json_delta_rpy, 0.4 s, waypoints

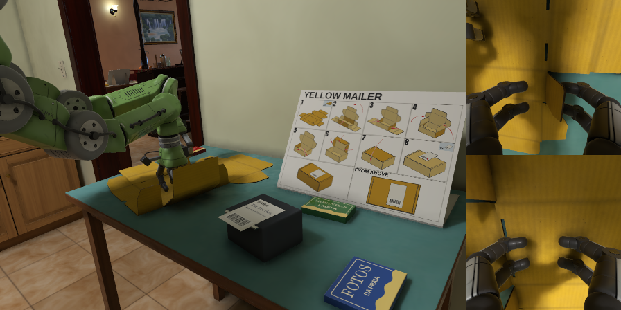R 490 -2 0, 0 0 -100, 6 100 0, 43, tips 18 -30 130, 18 29 130, -18 29 130, -18 -29 130. L 607 155 43, -1 -14 -99, 7 99 -14, 44, tips 18 30 131, 18 -30 130, -18 -30 130, -18 31 131. Base. Camera 40 -821 388, 61 73 -29, 75 -66 -8

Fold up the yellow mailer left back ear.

{"right": {"position": {"x": -1.6, "y": -1.5, "z": -6.6}, "rotation": {"roll": -0.1, "pitch": 0.3, "yaw": 0.0}, "grip": 0.36, "thumb": {"thumb_x": 0.0, "thumb_y": -1.0, "thumb_z": 1.0}, "index": {"index_x": 0.0, "index_y": 2.0, "index_z": 2.0}, "middle": {"middle_x": 0.0, "middle_y": 1.6, "middle_z": 1.5}, "ring": {"ring_x": 0.0, "ring_y": -1.0, "ring_z": 2.0}}, "left": {"position": {"x": -2.8, "y": -47.2, "z": 4.6}, "rotation": {"roll": 0.0, "pitch": 0.2, "yaw": 0.0}, "grip": 0.34, "thumb": {"thumb_x": 0.0, "thumb_y": 0.1, "thumb_z": -0.4}, "index": {"index_x": 0.0, "index_y": 0.2, "index_z": -0.1}, "middle": {"middle_x": 0.0, "middle_y": 0.2, "middle_z": 0.0}, "ring": {"ring_x": 0.0, "ring_y": -1.0, "ring_z": -1.0}}, "base": {"forward": 0.2, "left": 0.1, "turn_left": 0.0}}
